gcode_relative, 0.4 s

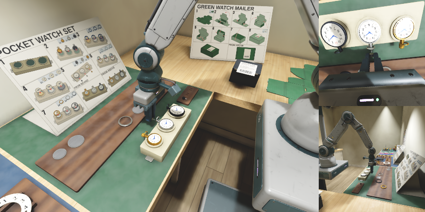R 509 61 44, 0 0 -100, 11 99 0, 10. Base. Camera 300 467 468, 31 -71 -64, -91 -41 2

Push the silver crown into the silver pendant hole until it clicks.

G91 G1 X-7.4 Y1.2 Z0.5 A0.0 B0.0 C0.0 S0.3
